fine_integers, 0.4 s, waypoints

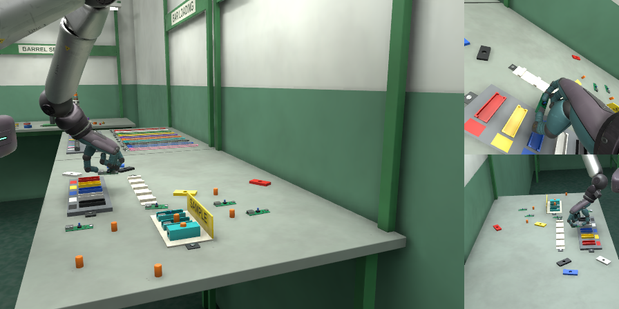R 230 400 51, -12 15 -98, 88 47 -4, 16, tips 17 25 107, 17 66 108, 7 45 63, -10 43 56, -22 42 51. Base. Camera 644 -627 302, -5 98 -19, 100 5 -1
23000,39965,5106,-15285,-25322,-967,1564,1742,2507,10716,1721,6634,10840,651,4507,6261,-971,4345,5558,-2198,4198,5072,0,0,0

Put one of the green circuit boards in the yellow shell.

16812,41093,2931,-15020,-25167,-1048,36,1734,3084,10476,1856,5840,10496,655,4436,6345,-980,4365,5546,-2106,4065,5183,-45,79,1
